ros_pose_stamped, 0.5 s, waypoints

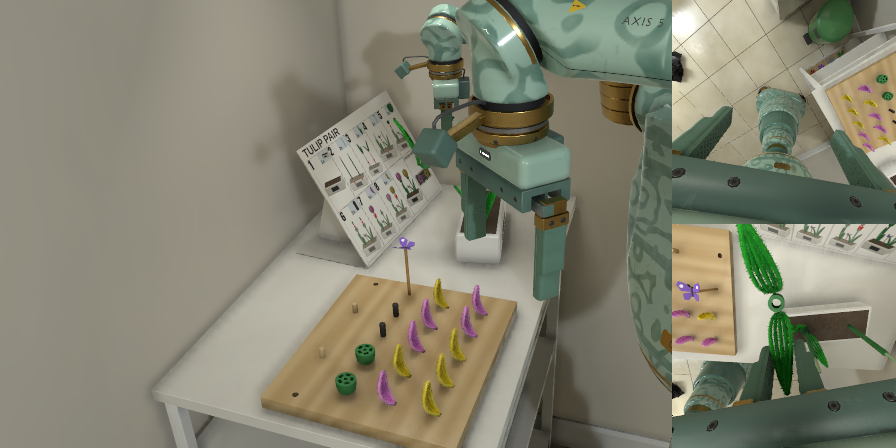R 147 -632 297, 0 0 -100, -46 -89 0, 23. L 446 64 471, 0 0 -100, 0 -100 0, 110. Base. Camera 756 550 817, -26 -85 -47, -94 34 -10
right_pose: {position: {x: 0.1469, y: -0.6319, z: 0.2974}, orientation: {x: 0.972, y: -0.234, z: 0.001, w: 0.001}}
right_gripper: {position: 0.0227}
left_pose: {position: {x: 0.4455, y: 0.0639, z: 0.4709}, orientation: {x: 1.000, y: 0.001, z: -0.001, w: 0.000}}
left_gripper: {position: 0.1100}
base: {forward: 0.0000, left: 0.0000, turn_left: 0.000}

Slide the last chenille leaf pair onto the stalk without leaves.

right_pose: {position: {x: 0.0401, y: -0.6700, z: 0.3375}, orientation: {x: 0.867, y: -0.499, z: -0.001, w: 0.000}}
right_gripper: {position: 0.0189}
left_pose: {position: {x: 0.4456, y: 0.0640, z: 0.4709}, orientation: {x: 1.000, y: 0.001, z: -0.001, w: 0.000}}
base: {forward: 0.0001, left: 0.0000, turn_left: 0.000}
